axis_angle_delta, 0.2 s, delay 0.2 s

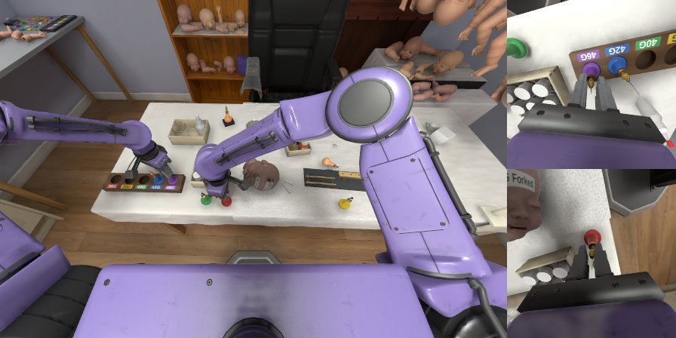R 366 106 84, 0 0 -100, -99 17 0, 16. L 453 338 89, 0 0 -100, 40 92 0, 20. Base. Head 0 58. Camera 119 0 651, 53 0 -85, 0 -100 0

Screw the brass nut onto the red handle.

right position: -0.1 0.0 -0.1; rotation: 0.00 0.00 1.00 17.5
left position: 0.0 0.0 -0.2; rotation: 0.00 0.00 -1.00 18.4; gripper: 0.4
base: 0.0 0.0 0.0
head: -0.1 -0.1
